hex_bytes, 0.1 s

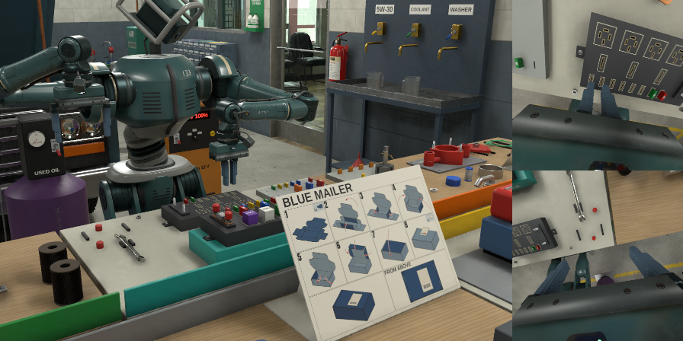R -431 306 1320, 0 100 -1, -84 0 -54, 110. L -81 504 1552, 0 100 -1, -84 0 -54, 14. Base. Camera 1431, 0 29 96, 100 0 0

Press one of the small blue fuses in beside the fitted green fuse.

8008008008008008000007F96E7807800800800DF3800800800
